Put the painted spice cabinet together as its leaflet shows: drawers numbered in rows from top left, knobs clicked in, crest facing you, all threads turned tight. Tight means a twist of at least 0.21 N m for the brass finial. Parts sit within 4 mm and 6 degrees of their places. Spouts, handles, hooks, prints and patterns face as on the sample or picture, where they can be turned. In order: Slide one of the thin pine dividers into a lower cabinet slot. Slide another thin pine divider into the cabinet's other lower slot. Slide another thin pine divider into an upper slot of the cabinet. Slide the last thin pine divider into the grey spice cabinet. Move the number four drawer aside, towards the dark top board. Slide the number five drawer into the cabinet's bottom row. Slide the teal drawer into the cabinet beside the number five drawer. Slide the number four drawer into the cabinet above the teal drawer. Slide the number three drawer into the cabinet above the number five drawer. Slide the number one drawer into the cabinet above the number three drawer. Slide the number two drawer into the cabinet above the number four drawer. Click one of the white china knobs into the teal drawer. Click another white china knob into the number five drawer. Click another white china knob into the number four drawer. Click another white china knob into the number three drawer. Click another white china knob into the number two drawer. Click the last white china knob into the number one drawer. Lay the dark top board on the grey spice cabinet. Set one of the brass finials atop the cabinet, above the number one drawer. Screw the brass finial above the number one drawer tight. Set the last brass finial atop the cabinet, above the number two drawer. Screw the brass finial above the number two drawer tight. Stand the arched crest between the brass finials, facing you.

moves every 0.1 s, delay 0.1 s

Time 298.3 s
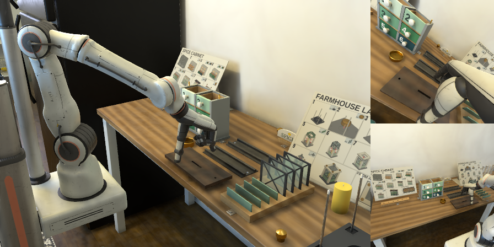C523 R506655545500600500585500553092t521489676i521642678m509562606r486557593l469555585e387550535

hold
hold
hold
R500499501
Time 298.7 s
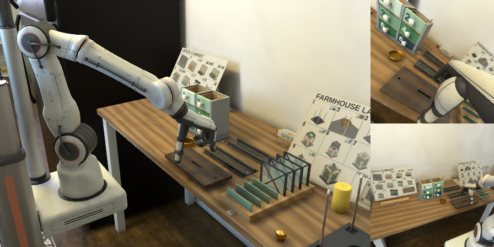C523 R506655545500600500585500553092t521489676i521642678m509562606r486557593l469555585e387550535

hold
R500500501
R500500501
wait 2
R501508501500499500500
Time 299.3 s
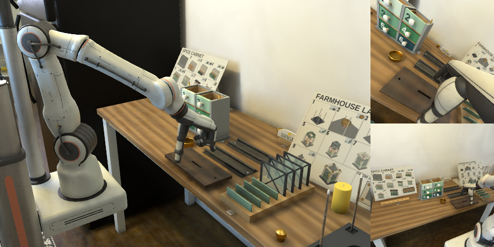C523 R506655546500600500585500553092t521489676i521642678m509562606r486557593l469555585e387550535

R502515502
R501517502
R500514501
R500512500
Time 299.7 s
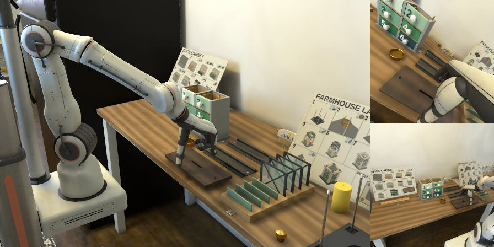C523 R507660547500600499584501554092t521489676i521642678m509562606r486557593l469555585e390550534

R500511499
R500511500
R499510500
R499506500
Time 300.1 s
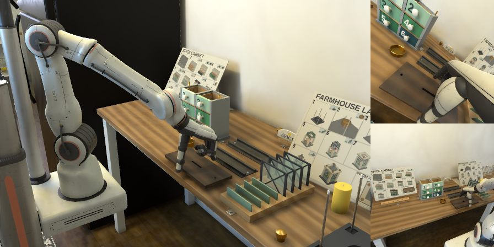C523 R507666547500600500584500554092t521489676i521642678m509562606r486557593l469555585e394549534

hold
hold
hold
Rt500506500i500497500
Rt500511500i500491500
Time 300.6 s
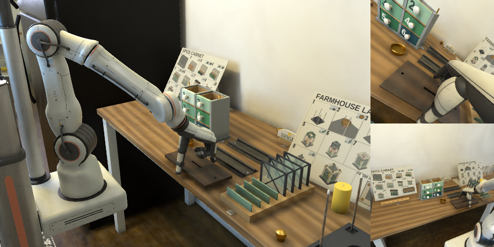C523 R507667547500600500584500554092t521489676i521642678m509562606r486557593l469555585e394549534

Rt500511500i500492499
Rt500505500i500495498
Rt500504500i500502500m500500499
Rt500514502i500491503m500500496r500501497l501501497
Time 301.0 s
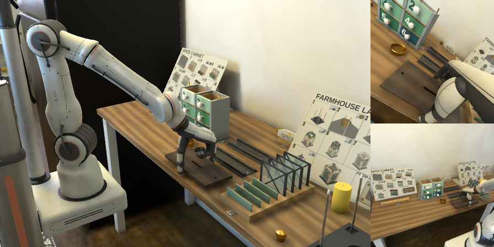C523 R507667547500600500584500554077t521499677i521633678m509562606r486557593l469555585e394549534

Rt501525501i501478503m500499495r500500496l501501496
Rt501526501i501473502m500500495r500500496
Rt501526500i501472501m500500495r500500496l501501496
Rt501526500m500500495r500500496
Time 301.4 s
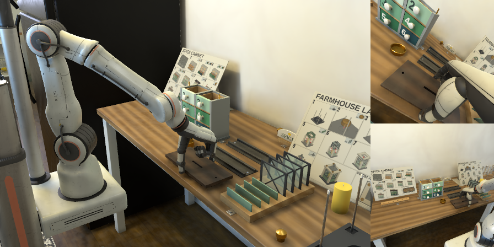C523 R507667547500600500584500554074t521502677i521633679m509561601r486557590l470556581e394549534

Rm500500496r500501496l501501497
Rt501527500i502474501m500500496r500501496l500501497
Rm500500496r500501496l500501497
R500493500m500500496r499501496l500501497
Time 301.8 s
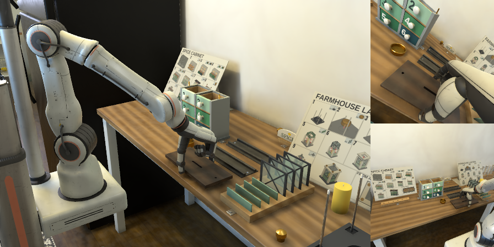C523 R507667547500600500584500554074t522501677i521632679m509561595r486558585l470558577e394549534

R500482500
R500472506500499500500m500502498r499502498l500501497
R499467516
R499465526500499501500
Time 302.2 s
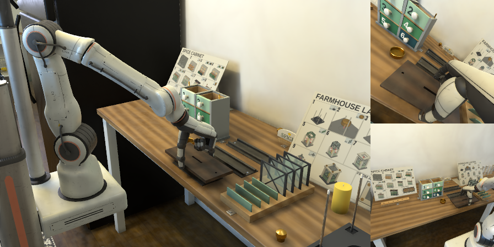C523 R507663547500600500584500554074t522502677i522632679m509562591r486558581l469559574e390550534

R497466534500499502500m500501499r500502499
R497467539500499502500
R497466540500498501500
R497467539
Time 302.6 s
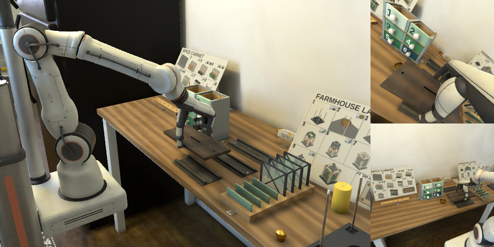C523 R506646561498600499584502555075t522502677i522632679m509564589r486561580l469559572e384551531

R497467539501499502500
R497467539501499502500
R497467539
R497468539501499501500
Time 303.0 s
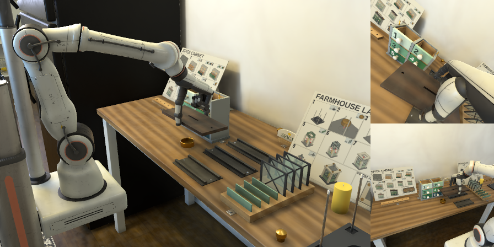C523 R505634576497600498583504556075t522502677i522632679m509564589r486561580l469559572e385551527

R497468540501498502500
R499470541
R502472541
R506476543
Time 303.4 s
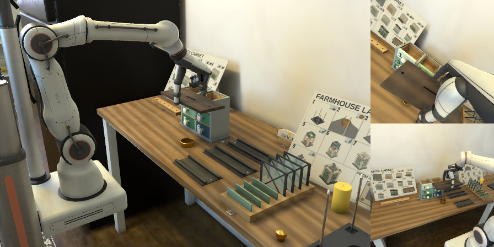C523 R504618596495600497582506558075t522502677i522632679m509564589r486561580l469559572e391550526

R510481545502501499500
R515489545502502499500
R520495544501503498500
R523501542501504497500
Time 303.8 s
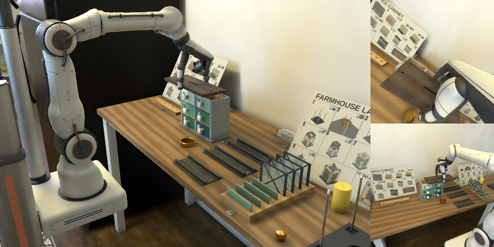C523 R508610616495600498583505556075t522502677i522632679m509564589r486561580l469559572e403549533

R522504539502504496500
R518506529
R511508517501501498500
R505509506501501498500
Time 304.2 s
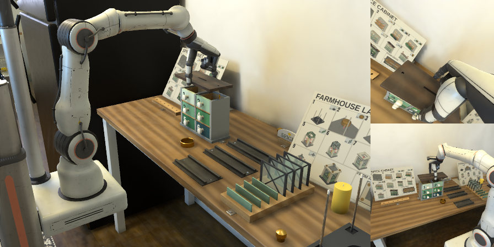C523 R518612633498600498585503552075t522502677i522632679m509564589r486561580l469559572e415550543

R501509500
R500506498
hold
hold
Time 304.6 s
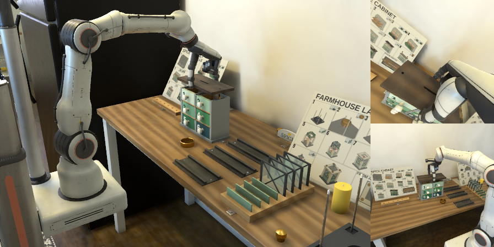C523 R519616635499600498586501551075t522502677i522632679m509564589r486561580l469559572e417550545

hold
R499499499
R499499499501500500500
R498500498
R498501497501499500500
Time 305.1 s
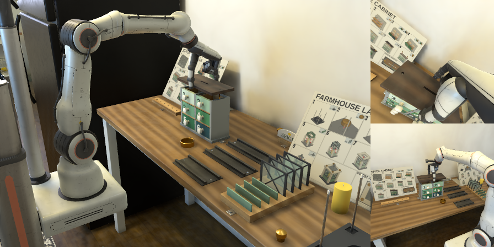C523 R519617635500600499586501551075t522502677i522632679m509564589r486561580l469559572e416550544

R497501497
R497500497
R498500497501499500500
R498502498
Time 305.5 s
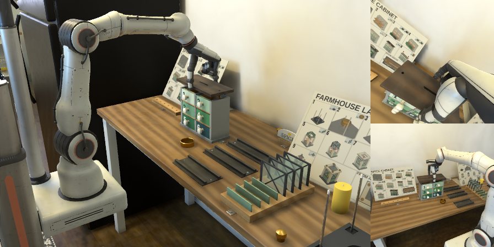C523 R518618634500600500585500552075t522502677i522632679m509564589r486561580l469559572e415550543

R499503498
R499503499
R500503499
R499504499
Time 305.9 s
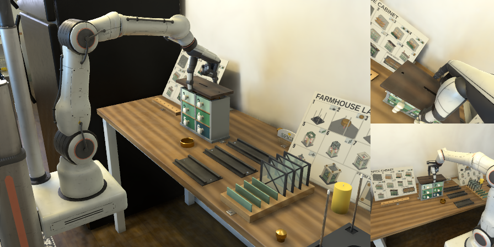C523 R518619634500600501585500553075t522502677i522632679m509564589r486561580l469559572e415550543

R499504499
R499504499
R500503499
R500503499
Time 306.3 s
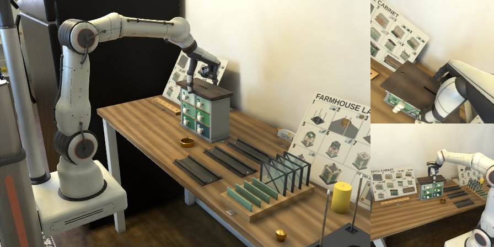C523 R518622634500600501585500553075t522502677i522632679m509564589r486561580l469559572e415550543

R500504499
R499504499
R499504498
R499502498500500499500
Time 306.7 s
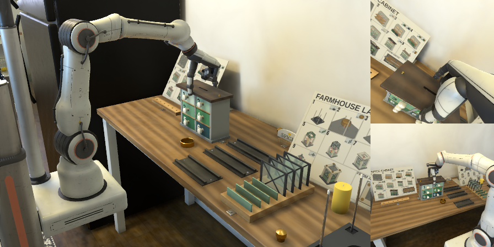C523 R518624634500600501585500553075t522502677i522632679m509564589r486561580l469559572e415550543

R500498499500500500500
hold
hold
hold
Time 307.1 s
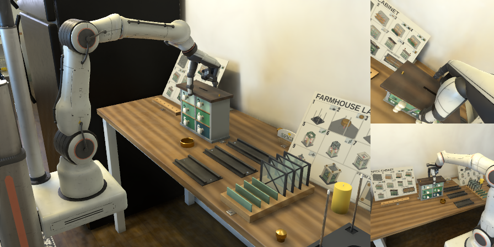C523 R518624634499600500585500553075t522502677i522633679m509564589r486561580l469559572e415550543

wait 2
R499499499t502521501i500478502
Rt501508501i500492501
Rt500499500i500501500
Rt500499500
Rt500499500i500501500
Rt500498500i500502500
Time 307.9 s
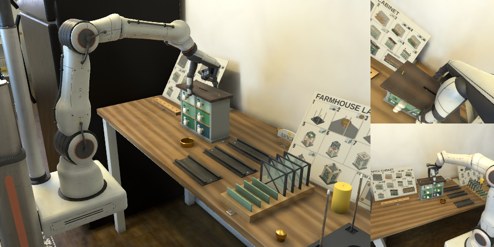C523 R518624634500600501585500553079t522499677i522635679m509564589r486561580l469559572e415550543

Rt500494500i500505500m500499502r500499501l500499501
Rt500490499i500509498m500499507r500497504l501498505
Ri500506499m500499508r500498504l500498504
Rm500500509r500498509l501498508
Rt500498500i500504499m500500508l500499505
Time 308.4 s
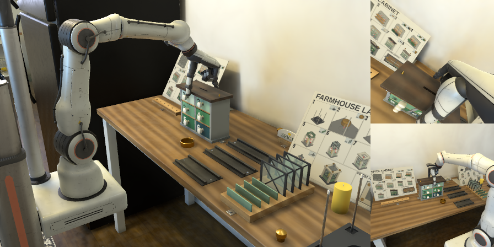C523 R518624634500600501585500553092t522490676i522642678m509563597r486559584l469557576e415550543

Rm500499507r500499504l501500504
Rr500500503l501500502
Rr500500503l501500502
Rr500500503l500500502
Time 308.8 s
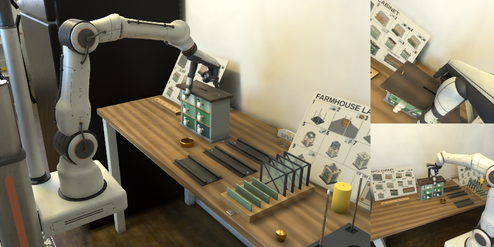C523 R518624634500600501585500553094t521488676i522644678m509562605r486557591l470556582e415550543

Rr500500502l500500502
hold
Rl501499501
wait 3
R500499498
hold
R499499498
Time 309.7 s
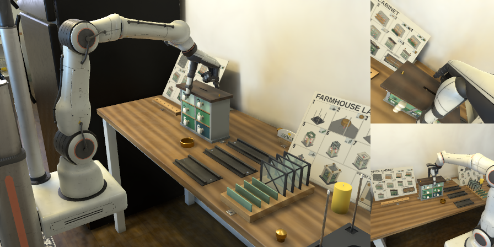C523 R518624634500600501585500553094t521488676i522644678m509562605r486557594l470555584e415550543

R499499498
hold
R500499499
R500494499t500506500i500496500
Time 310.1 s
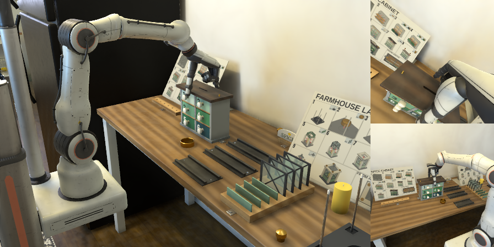C523 R518624633500600501585500553094t521488676i522644678m509562605r486557594l470555584e415550543

R500482499t500512500i500490500
R505474499500501500500t500512500i500491500
R517474499500503500500t500512500i500493499
R532480500500506501500t500513500i500492499
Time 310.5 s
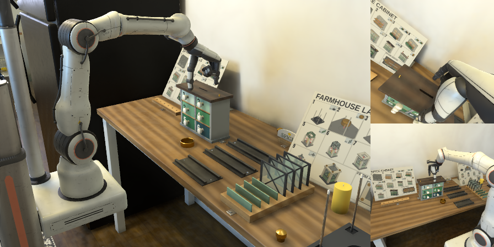C523 R520616633500600501586500552075t522501677i522633678m509562605r486557594l470555584e415550543

R544486500501508501500t500513500i500489500
R550491500501510501500t500512500i500489500
R551492500501510501500t500511500i500488500
R551494500502511501500t500510500i500489500
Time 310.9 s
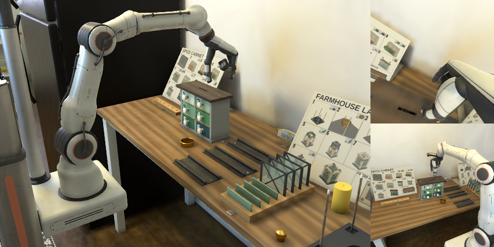C523 R539611634497600502592502540053t522516677i522620678m509562605r486557594l470555584e427554551

R551498498502512500500t500509500i500488500
R552505496502513499500t500509500i500488500
R549513495502514499500t500509500i500488500
R545520492503516499500t500508500i500494500
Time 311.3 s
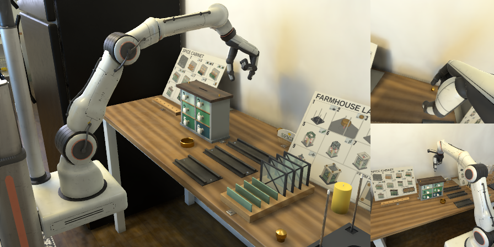C523 R561612633496600505597503523034t522528677i522604678m509562605r486557594l470555584e445564561

R541527491503517499500t500503500i500496500
R537533489503517498500t500499500
R531538489503517498500t500504499i500492499m500500499r500500499l500500499
R528541488503517498500t499501500i499499500m500500501r500499500l500500501
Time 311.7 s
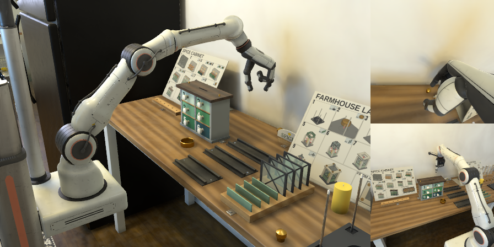C523 R577622629498600509600502501026t522533677i522599678m509562605r486557594l470555584e457575566

R526541488502517498500t500504499i500496499m499500500l501500500
R526542488502517498500t500500501i500502500m500500501r500500501l500500501
R526543488502517498500i500502500
R526543488503517498500
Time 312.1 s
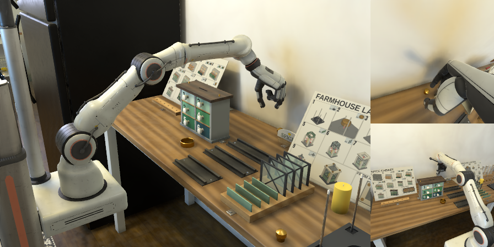C523 R591643624503599513596501472022t521535677i522596678m509561605r486557594l470555585e465583568

R525542488503516498500
R520534490502513498500l501500500
R510517495501507499500
R502501499500502499500
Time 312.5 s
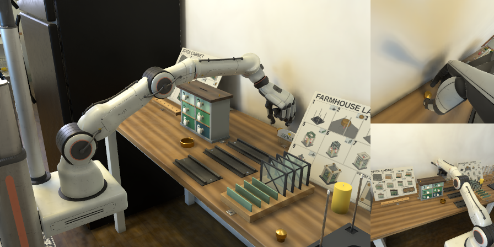C523 R601660619507599516588501453024t521535677i522598678m509562605r486557594l470555585e473597571

hold
hold
hold
R499505497
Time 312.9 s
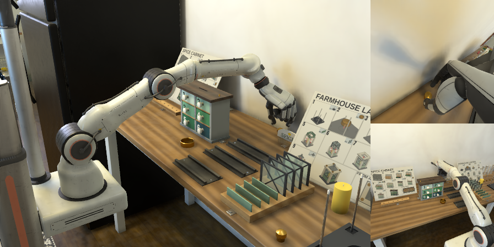C523 R601659619508599515588501452024t521535677i522598678m509562605r486557594l470555585e474598572

R499511495
R499513496
R499510498
R499509499
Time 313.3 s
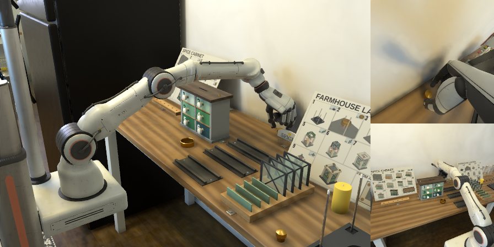C523 R601663618508599515588501452024t521535677i522598678m509562605r486557594l470555585e473597571

R499508499
hold
hold
hold
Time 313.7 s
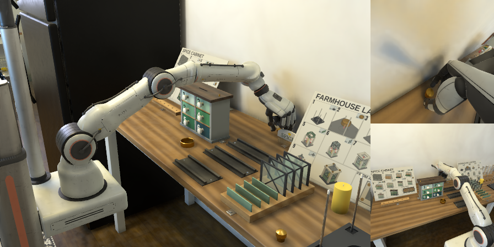C523 R601667618508599515588501452024t521535677i522598678m509562605r486557594l470555585e473597571

R499499500
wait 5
Rt500508499i500495500
Rt500512499i500490500
Rt500506500i500489500
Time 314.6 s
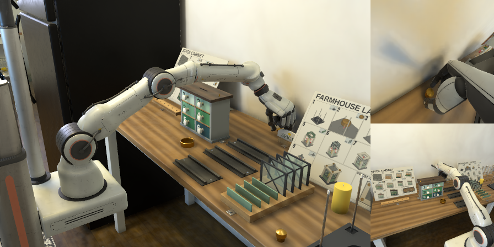C523 R601667618508599515588500452022t522537677i522597678m509561605r486557594l470555585e473597571

Rt500499500i500495500
Rt500502499i500498499r500500499
Rt501510497i501493497m500500497r500500497l500501497
Rt502517496i502488496m500499495r500500496l501500496
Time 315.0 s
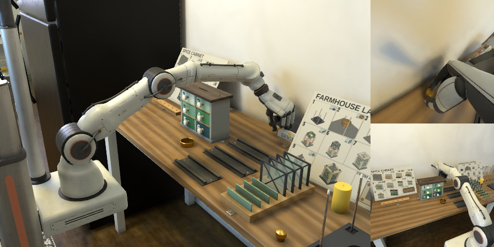C523 R601667618508599515588500452013t521541677i522589678m509561605r486557594l470555585e473597571

Rt501516496i502486496r500500496l501501496
Rm500500495r500500496l501501496
Rm500500495r500500496l501501496
Rr500500496
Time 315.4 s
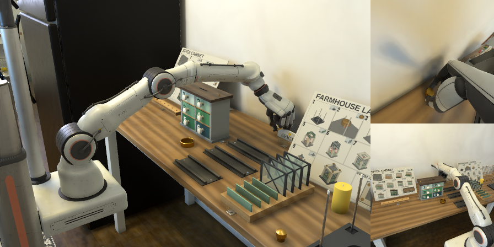C523 R601667618508599515588501452010t521544676i522589678m509561599r486557588l470557579e473597571

Rm500500496r500501496l500501497
Rm500500496r499501496l500500497
R499492500m500500496r499501496l500501497
R499480500m500501496r499501497l500501497
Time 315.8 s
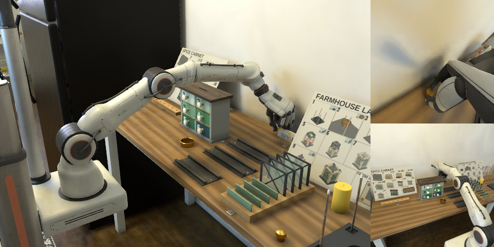C523 R601667618508599515588501452010t521544676i522589678m510561594r486558583l470557575e473597571

R492469501500498500500
R480463503500496500500m500502498r500502498l500501498
R470461505500494500500
R463461507500492500500
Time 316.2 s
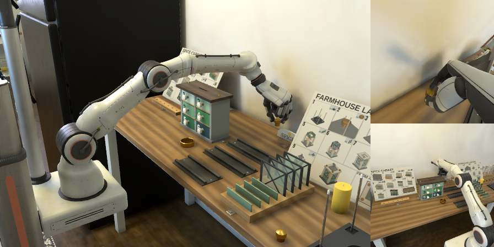C523 R598656619508598516589500455011t521544676i522589678m510563590r486559581l469559573e470591570

R460462508499491500500m500501499r499502499
R459463508499491501500
R460463508500491501500
R460462508500491501500
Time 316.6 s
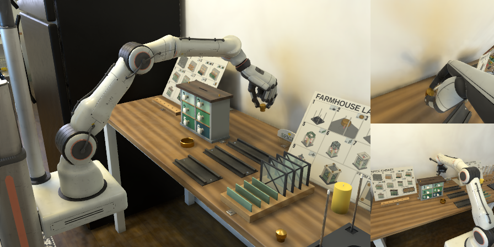C523 R581640623506599516594499466011t521544676i522589678m510564589r485561579l469559572e456573565

R461463508500491501500
R460465510500490501500
R458467511500489501500
R457470513500488502500
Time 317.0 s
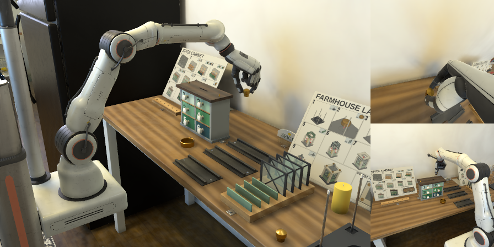C523 R562622628504598517598499482011t521544676i522589678m510564589r485561579l469559572e442562560

R456474516500486502500
R454477519500484501500
R452481522500483501500
R453486523500483501500
